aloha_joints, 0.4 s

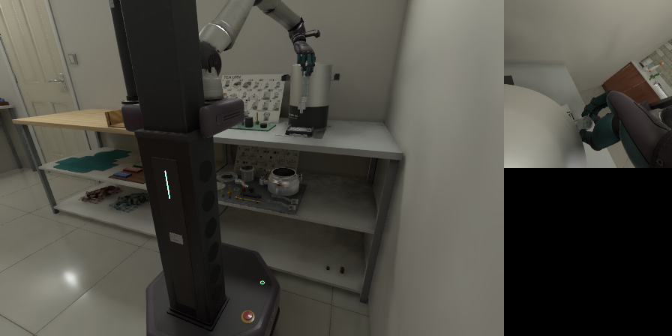R joints 15 47 2 53 -30 104 130, 560 -228 1049, 0 -1 -100, -81 -58 0, 20, tips 13 28 124, 24 64 125, 7 64 125, -10 42 57, -22 41 52. Torso joints 664. Base. Camera -598 -419 1044, 86 35 -37, 37 -93 -2
[0.269, 0.816, 0.037, 0.933, -0.519, 1.815, 2.269, 0.21, 0.013, 0.028, 0.124, 0.024, 0.064, 0.125, 0.007, 0.064, 0.125, -0.010, 0.042, 0.057, -0.022, 0.041, 0.052, 0.664, 0.000, 0.000, 0.000]

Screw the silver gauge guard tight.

[0.268, 0.809, 0.039, 0.945, -0.528, 1.802, 2.253, 0.19, 0.013, 0.029, 0.124, 0.024, 0.064, 0.125, 0.007, 0.063, 0.125, -0.010, 0.041, 0.057, -0.021, 0.041, 0.053, 0.664, 0.000, 0.000, 0.000]
